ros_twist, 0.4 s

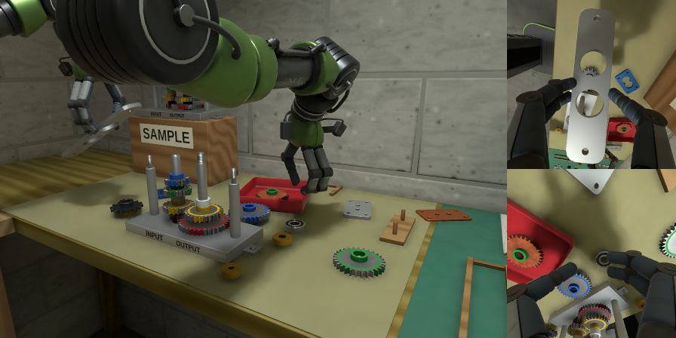R 584 -206 68, 0 1 -100, -57 -82 0, 38, tips 0 -28 129, 12 28 131, -12 28 131. L 432 175 189, -2 -4 -100, 98 17 -3, 47, tips 0 33 145, 12 -29 146, -12 -34 146. Base. Camera -14 -484 286, 81 53 -26, 54 -84 -2

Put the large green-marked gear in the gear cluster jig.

right_twist: {linear: {x: -0.066, y: -0.088, z: -0.003}, angular: {x: 0.01, y: 0.00, z: 0.02}}
right_gripper: {position: 0.027}
right_thumb: {thumb_x: 0.000, thumb_y: 0.006, thumb_z: -0.003}
right_index: {index_x: 0.000, index_y: -0.008, index_z: -0.004}
right_middle: {middle_x: 0.000, middle_y: -0.012, middle_z: -0.003}
left_twist: {linear: {x: 0.000, y: 0.000, z: 0.000}, angular: {x: 0.00, y: 0.00, z: 0.00}}
left_gripper: {position: 0.032}
left_thumb: {thumb_x: 0.000, thumb_y: 0.000, thumb_z: 0.000}
left_index: {index_x: 0.000, index_y: 0.000, index_z: 0.000}
left_middle: {middle_x: 0.000, middle_y: 0.000, middle_z: 0.000}
cmd_vel: {linear: {x: 0.000, y: 0.000}, angular: {z: 0.000}}
